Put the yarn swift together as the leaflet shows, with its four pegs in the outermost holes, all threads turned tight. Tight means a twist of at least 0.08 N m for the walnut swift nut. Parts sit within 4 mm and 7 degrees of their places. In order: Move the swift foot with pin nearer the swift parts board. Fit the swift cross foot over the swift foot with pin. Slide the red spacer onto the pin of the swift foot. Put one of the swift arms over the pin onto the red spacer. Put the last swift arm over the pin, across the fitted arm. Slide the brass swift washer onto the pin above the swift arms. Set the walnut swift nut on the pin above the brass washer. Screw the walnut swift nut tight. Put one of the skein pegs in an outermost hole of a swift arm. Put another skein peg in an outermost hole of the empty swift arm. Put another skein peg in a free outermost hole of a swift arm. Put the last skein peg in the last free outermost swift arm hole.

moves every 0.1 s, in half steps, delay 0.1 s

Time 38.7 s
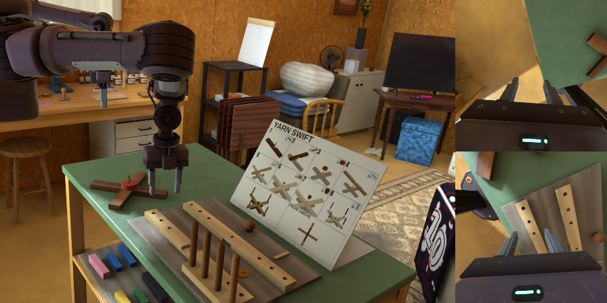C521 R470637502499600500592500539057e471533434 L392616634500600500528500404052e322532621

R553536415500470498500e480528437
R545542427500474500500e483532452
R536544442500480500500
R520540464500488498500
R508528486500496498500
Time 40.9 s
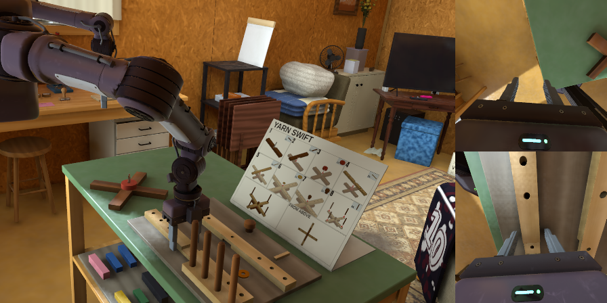C521 R484661482500600500580500560057e468546425 L393616634500600500528500404052e322532621

Re503500508
hold
R498498498500500500460
R498498498500500500460
R500500498500500500460
R500500498
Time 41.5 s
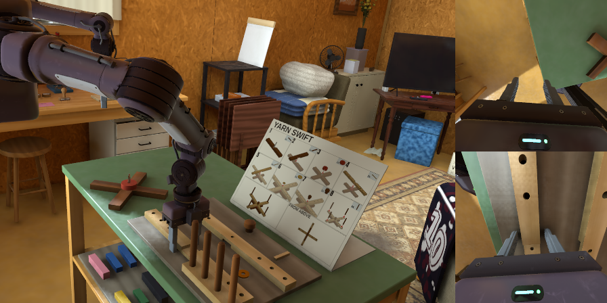C521 R484662482500600500580500560057e468546425 L392616634500600500528500404052e322532621

R498500498500500500460
R498498498500500500460
hold
hold
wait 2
R498486498
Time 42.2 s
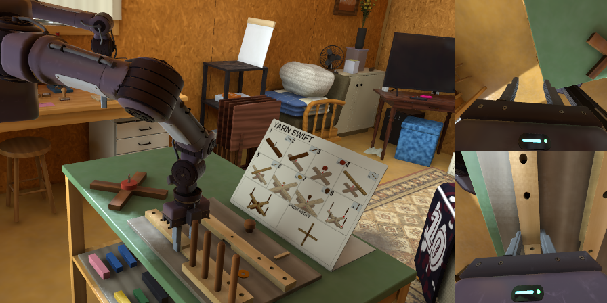C521 R484662482500600500580500560035e468547425 L393616634500600500528500404052e322532621

R498472500
R493452507
R483434517500498500500
R468436536500490500500
R453450555500480500500
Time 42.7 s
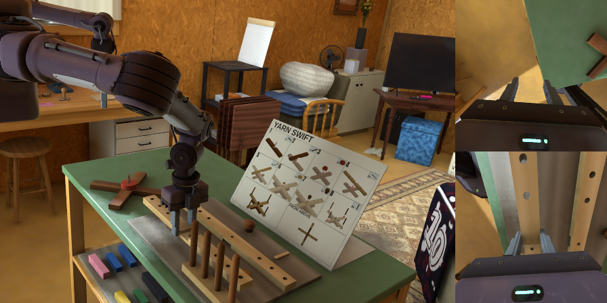C521 R480649487500600500578500563035e468543423 L393616634500600500528500404052e322532621

R444468571500476500500e525486558
R439482576500476500500
R437488579500478500500
R437490577500478500500
R437488577500476500500
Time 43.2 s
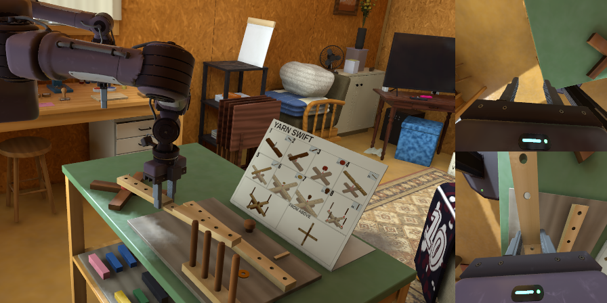C521 R465644506500600500563500577035e473541438 L393617635500600500528500404052e322532621

R437488577500476500500
R437490579502478500500e501500595
R437492579502478500500e494498599
R437490577500476500500
R437490577500476500500
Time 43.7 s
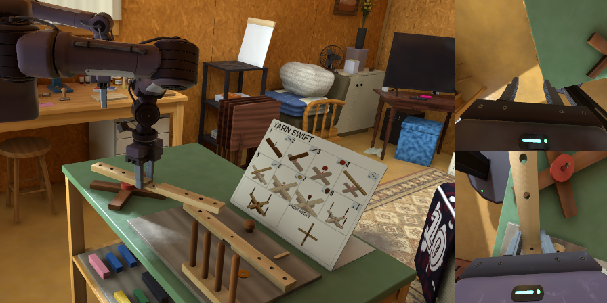C521 R448641529500600500544500590035e474542464 L392617635500600500528500404052e322532621

R439492576502478500500
R439492576502478500500
R439494576500476500500
R440498574500478500500e453500588
R448506560502482500500e456502571
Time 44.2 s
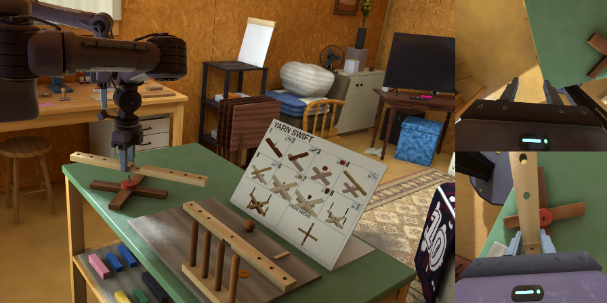C521 R431640551500600500523500597035e466543489 L392617635500600500528500404052e322532621

R462512546502486500500
R480518524502492500500
R495520505
R500516498
R501514496
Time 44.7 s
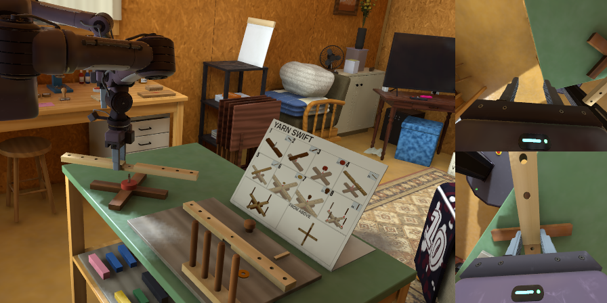C521 R424645560500600501514499599035e458546501 L392617635500600500528500404052e322531621

R499508496
hold
R500496498500500498500
hold
hold
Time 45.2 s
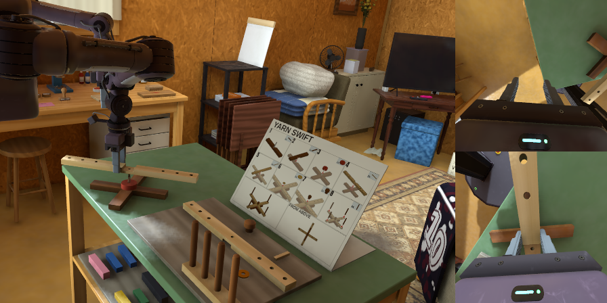C521 R424646560500600500514500599035e458547502 L392617635500600500528500404052e322531621

R499502496
R497508496
R497512496
R499514496
R499520496
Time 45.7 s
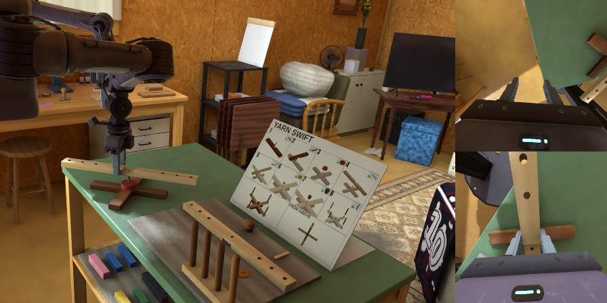C521 R424649560500600500514500599035e457548502 L392617635500600500528500404052e322531621

R500524498
R500522498
R499518496
R497514496500500500500
R500510498
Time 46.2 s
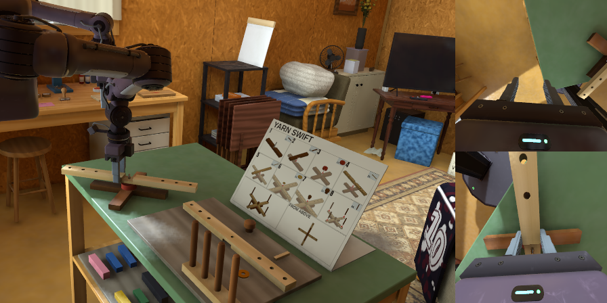C521 R424655560500600500514500599035e456552502 L392617635500600500528500404052e322531621

hold
R499500496
hold
hold
R500498498
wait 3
R500498498500500500517
hold
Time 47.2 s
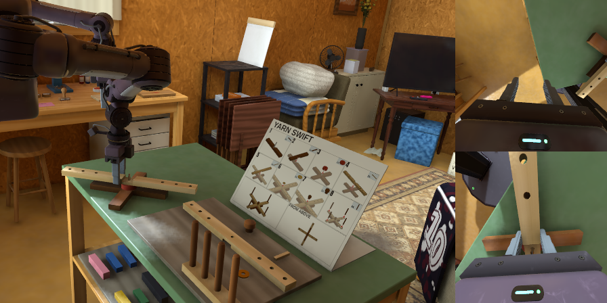C521 R424656560500600500514500599035e456553503 L392617635500600500528500404052e322531621

hold
hold
hold
hold
R499494496
R499484496
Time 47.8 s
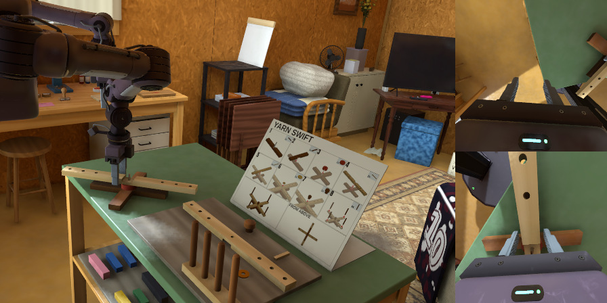C521 R424656560500600500514500599052e456552503 L392617635500600500528500404052e322531621

R507470493
R521456484500504500500
R540450472500510500500
R562450460500518500500
R578454451500522500504
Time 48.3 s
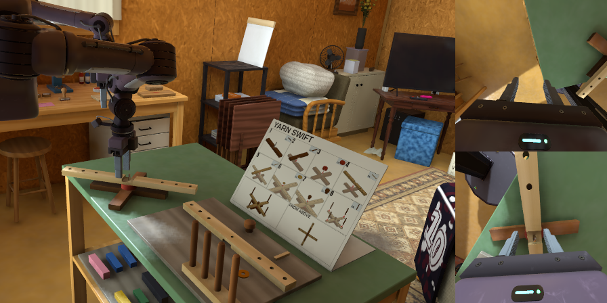C521 R428647557500600500518500598052e460547498 L392617635500600500528500404052e322531621

R586462446500522500500
R587472441500522500500
R586482439500522500500e530478429
R584486438500522500500
R583490434498522500500
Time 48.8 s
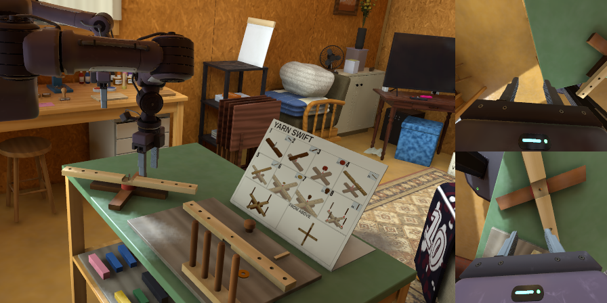C521 R452638542500600500538500592056e471541477 L392617634500600500528500404052e322532621

R585496433498524500500
R587498433500524500500
R585500431500522500500
R583502432500522500500
R583504434500522500500e500498453
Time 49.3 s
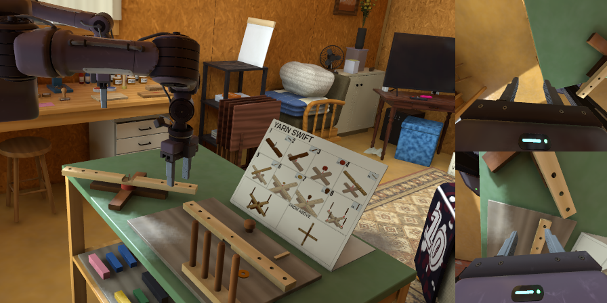C521 R476637524500600500558500582056e475539456 L392617635500600500528500404052e322532621

R583510434500522500500e496496466
R584514436500522498500
R582522436500522498500
R574532440500522500500
R560540448500518500500
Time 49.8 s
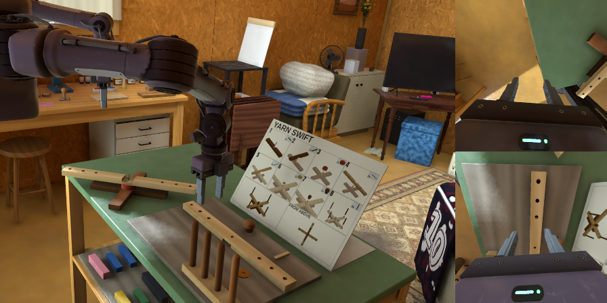C521 R502642505500600500576501566056e474541444 L392617634500600500528500404052e322531621

R542542464500510498500
R519536482500504498500
R503524495
hold
hold
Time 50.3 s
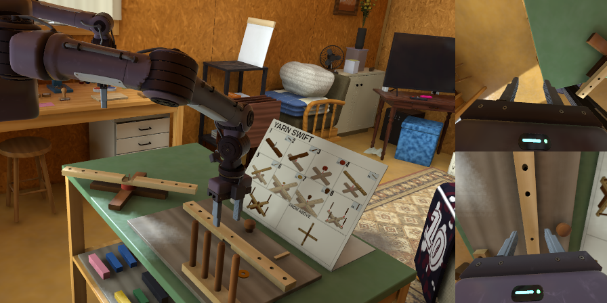C521 R510651498500600499580501560056e474545445 L393617634500600500528500404052e322531621

hold
hold
R498512500502500500500
R498524500
R498534500
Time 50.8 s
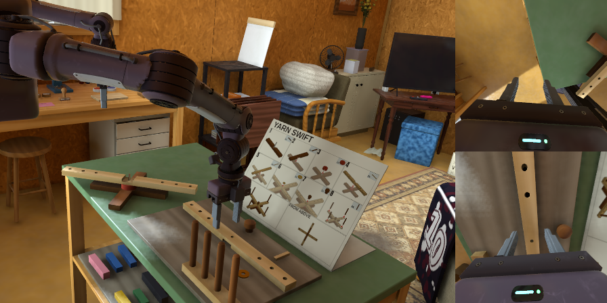C521 R510653499500600500580500560056e474546445 L392616634500600500528500404052e322531621

R498538500
R498534498
R498522498
R498510498
hold
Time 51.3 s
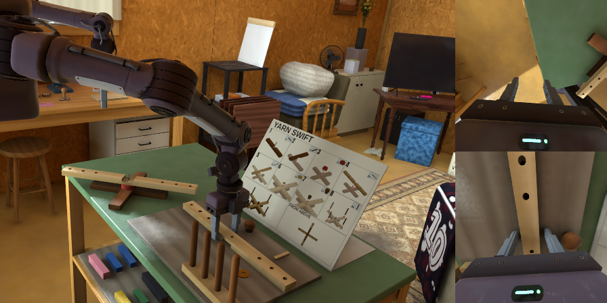C521 R510662499500600500580500560056e473551448 L393617634500600500528500404052e322531621

hold
R500500498500500500460
R500500498500500500460
R498498498500500500460
hold
R498498498502500500460
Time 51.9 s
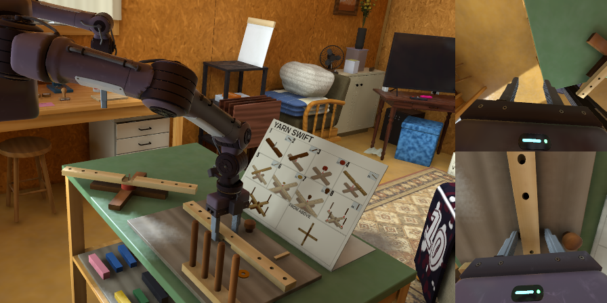C521 R510662499500600500580500560048e473551448 L393617634500600500528500404052e322531621

R497498496502500500460
hold
R500500498
hold
hold
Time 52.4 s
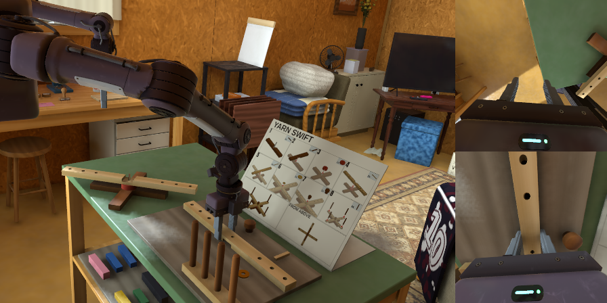C521 R510662499500600500580500560035e473551448 L392616634500600500528500404052e322531621

hold
hold
R500486498
R498472500
R489448506e503468495
R475430517500502500500
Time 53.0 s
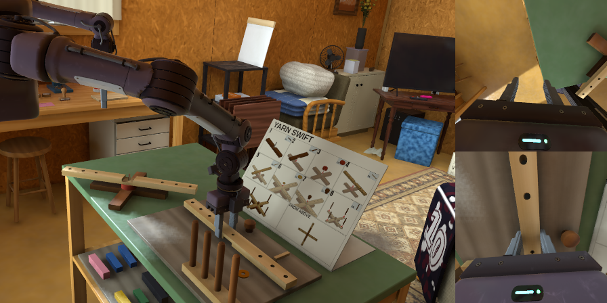C521 R510659499500600501580500560035e473549446 L393617634500600500528500404052e322531621

R458432534498512500500
R438446550498520500500
R426462562500522500500
R423476565500522500500
R423484565500522500500
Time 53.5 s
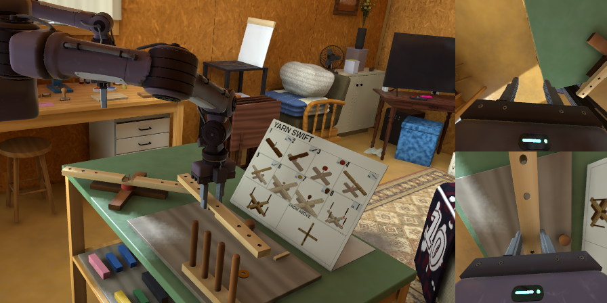C521 R497644510500600500587499549035e474543447 L392616634500600500528500404052e322531621

R423486567500522500500e502506557
R421486567500522502500e499504561 Le504500501
R421484567500522502500e496508566
R421484569502522500500e493504570
R423488567500522500500e488492579
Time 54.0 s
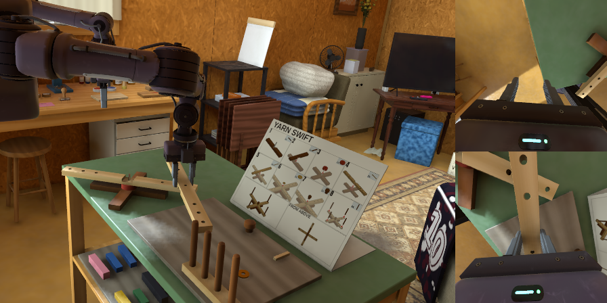C521 R473640532500600500597500526035e474545465 L392616635500600500528500404052e322531621

R425488567500522500500e483486584
R425488567500522500500e477478588
R423492567502522500500e471472587
R423496565502522500500e467488583
R423502565500522500500e458510583
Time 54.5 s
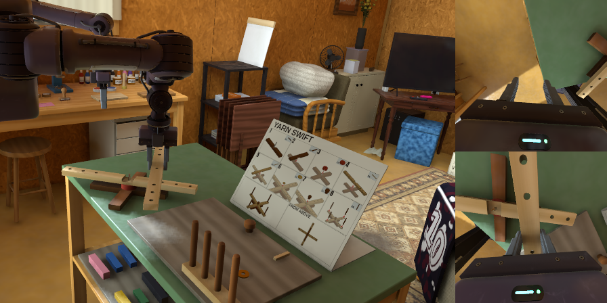C521 R451638552500600500600500504035e467540488 L392617635500600500528500404052e322531621

R422510561500522502500e452506582 Le506498501
R433516553500518500500e450504570
R449520542502514500500
R469522522
R489522504500502500500
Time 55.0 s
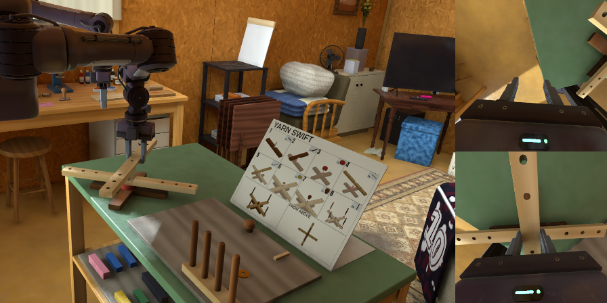C521 R435641567500600500599500487035e457542502 L392617635500600500528500404052e322531621

R497520496
R499516496
hold
hold
hold
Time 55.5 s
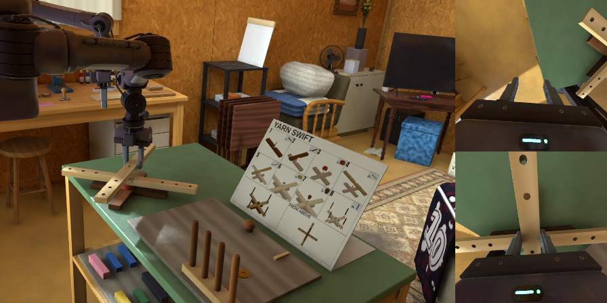C521 R433647568500600500599500486035e456546504 L392617635500600500528500404052e322531621

R499498496
hold
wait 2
R501498494
hold
hold
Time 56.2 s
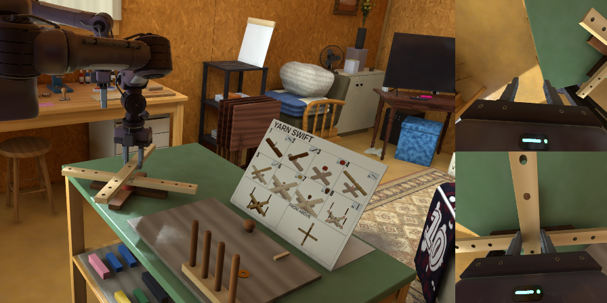C521 R433647567500600500599500486035e456546504 L392617635500600500528500404052e322531621

hold
R497504496500502500500
R497510496
R497514496
R500514498
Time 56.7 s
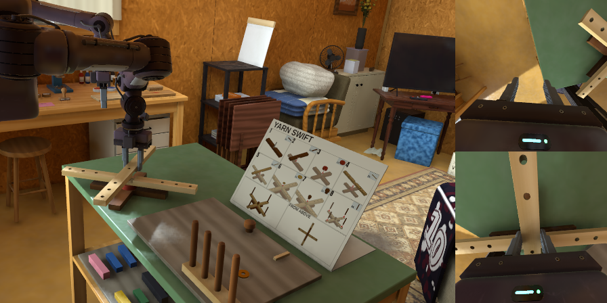C521 R433649567500600500599500485035e456547504 L392617635500600500528500404052e322531621

R500514498
R499516496
R499516496
R500516498
R497516496
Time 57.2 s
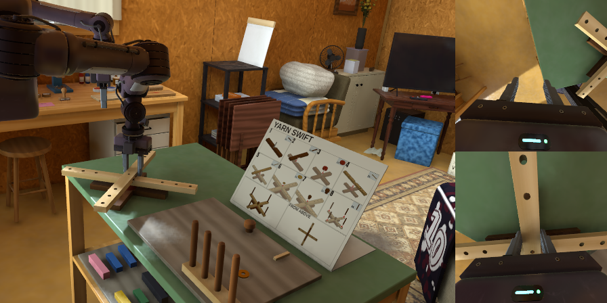C521 R433654567500600500599500485035e454551505 L392617635500600500528500404052e322531621

R499512496
hold
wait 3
R500500498500500500517
hold
hold
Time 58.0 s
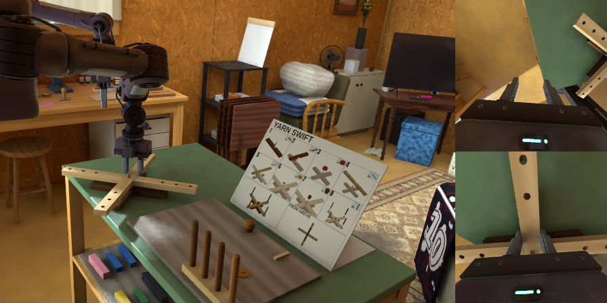C521 R433656567500600500599500485035e454552505 L392617635500600500528500404052e322531621

hold
hold
hold
R497490496
R499478496
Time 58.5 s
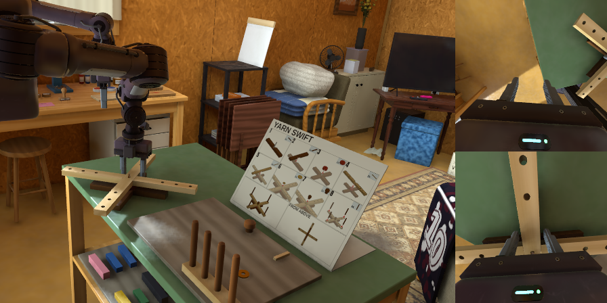C521 R433656568500600500599500485052e454552505 L392617635500600500528500404052e322531621

R504462489500500500494e511476492
R514446479e521464482
R532442462e534460463
R550450440e544462443
R564460425
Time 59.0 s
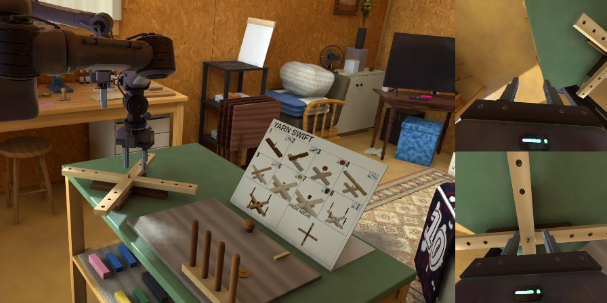C521 R438644562500600500599500485046e462542496 L392617635500600500528500404052e322531621

R569474420
R566484419
R566488417e533482417
R566494415e524482420
R564498415500500500500
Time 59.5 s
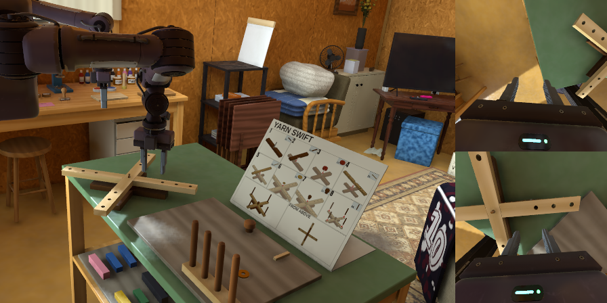C521 R455638542500600500599500485046e471537476 L393616634500600500528500404052e322531621

R563500413
R563502413
R565504413e502492422
R563504413e497492427
R561504413e493496430
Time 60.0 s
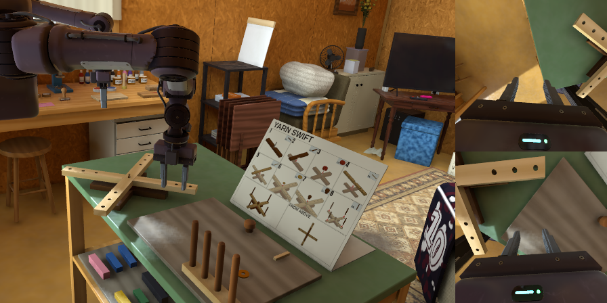C521 R474639518500600500599500485046e474535452 L392617634500600500528500404052e322531621

R561504413e490498437
R563506413e488500437
R565506413e486502446
R565506413
R564504415e485514454
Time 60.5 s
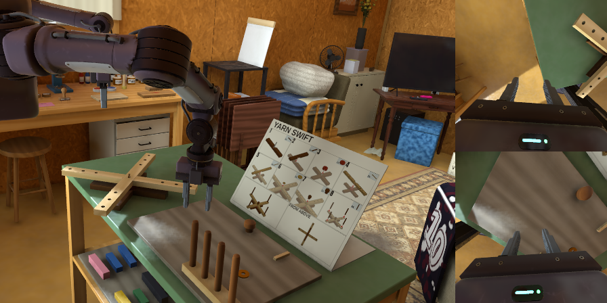C521 R493641492500600501599500486046e470534429 L392617634500600500528500404052e322532621

R564504417e487514464
R566508417
R566510419
R567516421
R556526431e503522504
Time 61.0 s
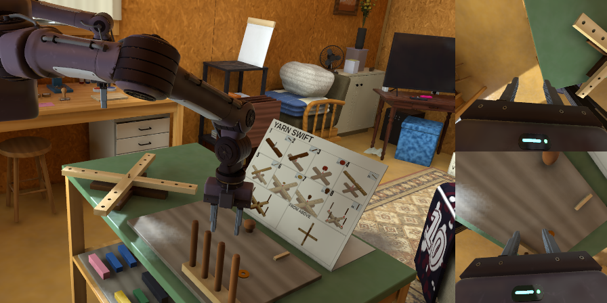C521 R512643469500600501599500485046e467538422 L393616634500600500528500404052e322531621

R542536443
R526540465
R510532486
R500520498
hold
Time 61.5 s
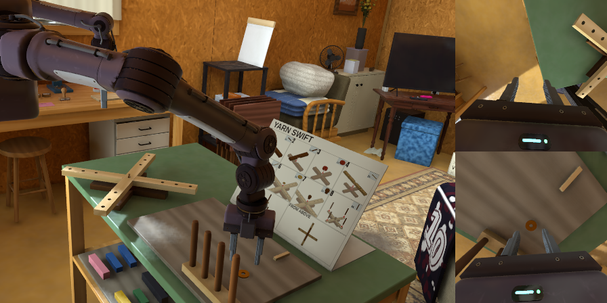C521 R521653458500600500599500486046e468543424 L393616634500600500528500404052e322531621

R498498500
hold
hold
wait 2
R496498503
hold
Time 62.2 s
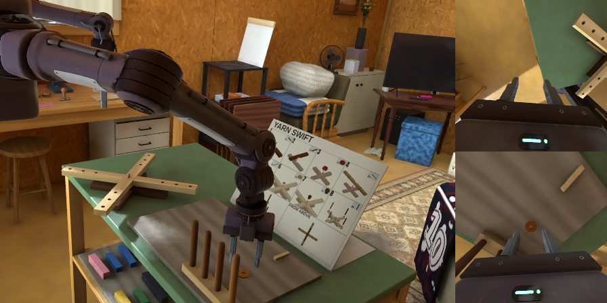C521 R521653458500600500599500485046e468543424 L393616634500600500528500404052e322531621

hold
hold
R500508500500498500500
R500520502
R498528502
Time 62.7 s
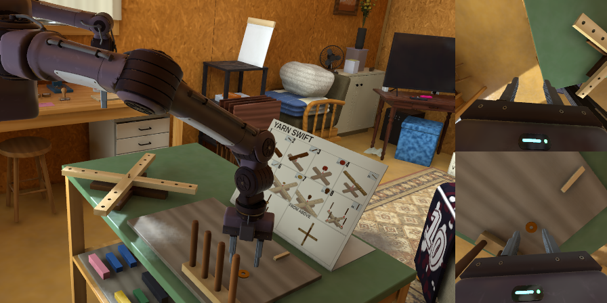C521 R521654459500600500599500486046e468543424 L393616634500600500528500404052e322531621

R498532500
R498528500
R498520500
R498508498
hold
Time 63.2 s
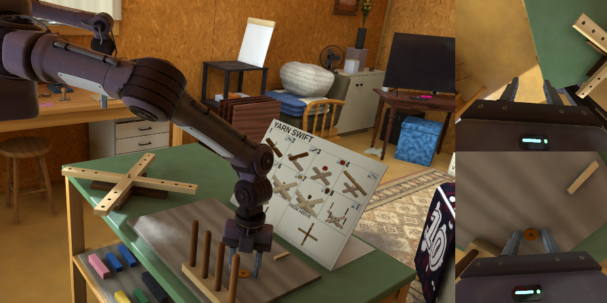C521 R521662459500600500599500486046e469547428 L393616634500600500528500404052e322531621

hold
R498502498498500500460
R498502498498500500460
R498502498500500500460
hold
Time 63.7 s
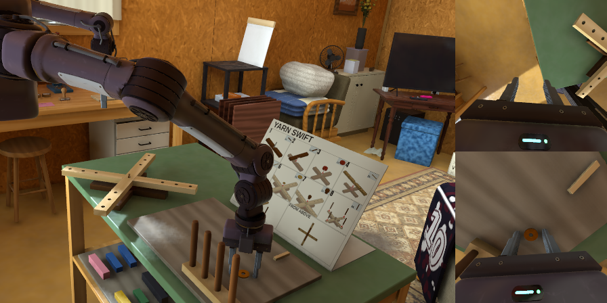C521 R521662459500600500599500486046e469547429 L392616634500600500528500404052e322531621

R498502498500500500460
R500502498500500500471
hold
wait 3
R498490498
R494478503
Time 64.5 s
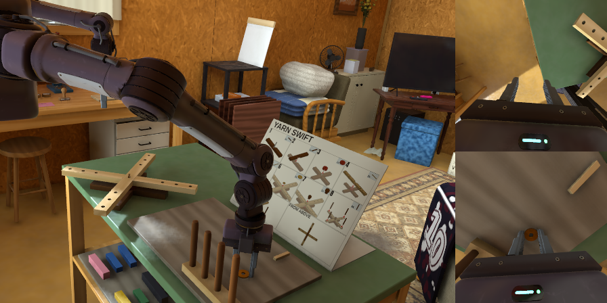C521 R521662459500600500599500486028e469547428 L392616634500600500528500404052e322531621

R481470520
R462468537
R443470557e500482498
R432476572
R429482578
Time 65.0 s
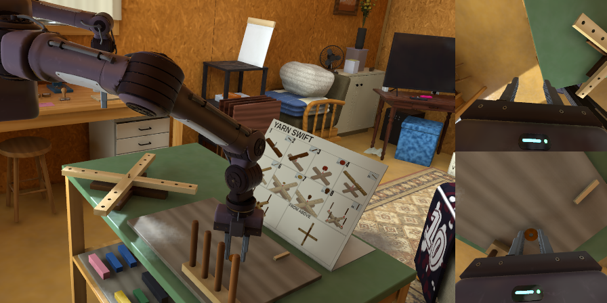C521 R514655467500600500599500486028e468543425 L393616634500600500528500404052e322531621

R429486578
R427488577
R427488577e513496538
R429486576
R429486576
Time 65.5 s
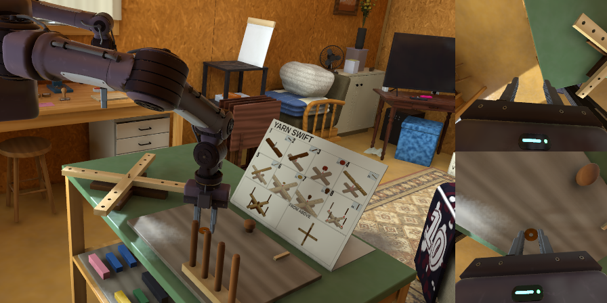C521 R494651490500600500599500486028e471543431 L393616634500600500528500404052e322531621

R427488577500500500500
R429488576e512506567
R429488576e511502571 Le504504501
R429486576e508502574
R429486576
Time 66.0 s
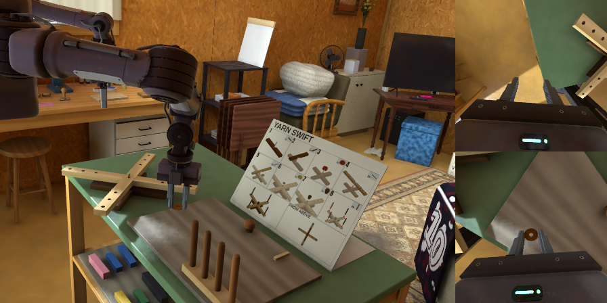C521 R472648514500600500599500486028e474544451 L392617634500600500528500404052e322532621

R429486576
R428488574
R429488576e487506586
R428488574e480504591
R431486576502500500500e475506586
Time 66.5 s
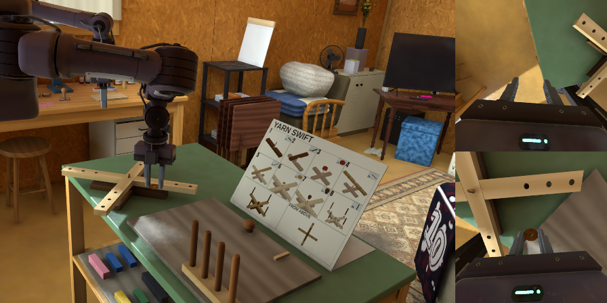C521 R454645534500600499599500486028e473546469 L392617635500600500528500404052e322532621

R428488574e469508585
R430492572e461496588
R441498564e458486583
R454504549e463496564
R472512525
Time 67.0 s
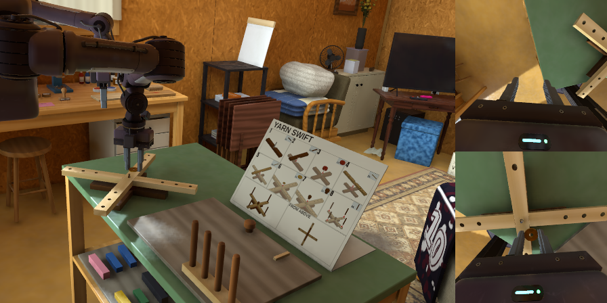C521 R434643556500600500599500486028e462545496 L392617635500600500528500404052e322532621

R489518508
R498520498
R500516498
R500508498
hold
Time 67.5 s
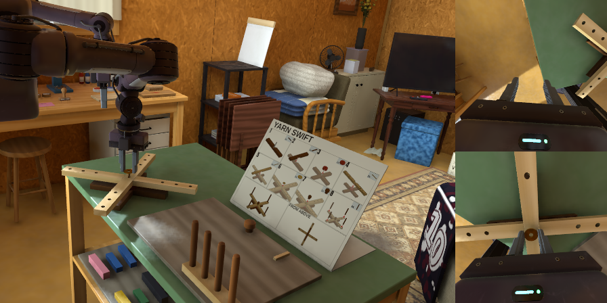C521 R432647559500600500599500486028e460548498 L393616634500600500528500404052e322532621

hold
hold
hold
hold
R501500494
hold
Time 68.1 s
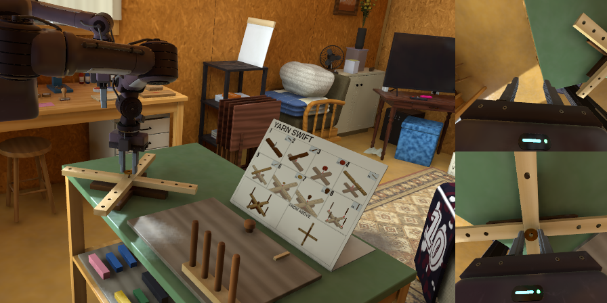C521 R432648559500600500599500486028e460548498 L392617635500600500528500404052e322532621

hold
hold
R500500498
R500504500
R500510500
R500514498
